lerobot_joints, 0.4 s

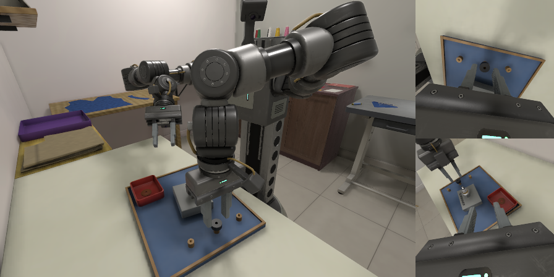R joints 89 14 -78 107 -57 -28 -62, 562 98 135, 47 65 -60, 81 -59 0, 40. L joints 115 33 -126 80 -73 24 32, 596 356 59, -1 0 -100, 98 -20 -1, 35. Torso joints 579. Camera 816 580 388, -60 -68 -42, -74 67 -3
{"right_j1.pos": 89.4, "right_j2.pos": 13.6, "right_j3.pos": -77.8, "right_j4.pos": 106.5, "right_j5.pos": -56.7, "right_j6.pos": -27.9, "right_j7.pos": -62.1, "right_grip.pos": 36, "left_j1.pos": 115.2, "left_j2.pos": 33.1, "left_j3.pos": -125.6, "left_j4.pos": 80.1, "left_j5.pos": -72.9, "left_j6.pos": 24.4, "left_j7.pos": 32.2, "left_grip.pos": 32, "t1.pos": 578.7}

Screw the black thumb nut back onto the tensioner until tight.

{"right_j1.pos": 89.4, "right_j2.pos": 13.6, "right_j3.pos": -77.8, "right_j4.pos": 106.6, "right_j5.pos": -56.8, "right_j6.pos": -27.9, "right_j7.pos": -62.1, "right_grip.pos": 36, "left_j1.pos": 113.2, "left_j2.pos": 33.5, "left_j3.pos": -125.3, "left_j4.pos": 80.6, "left_j5.pos": -71.5, "left_j6.pos": 22.6, "left_j7.pos": 32.9, "left_grip.pos": 32, "t1.pos": 578.7}
